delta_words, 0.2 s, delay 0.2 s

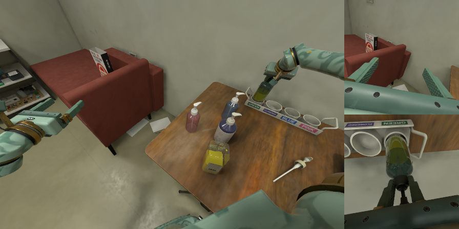R 533 377 594, 28 81 51, -88 1 47, 29. L -371 295 318, 8 13 99, 100 2 -8, 100. Base. Head -20 48. Camera 556, 0 74 67, 100 0 0

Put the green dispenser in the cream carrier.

R down 3 near 1 close 6 L right 0 B500500500 E501500
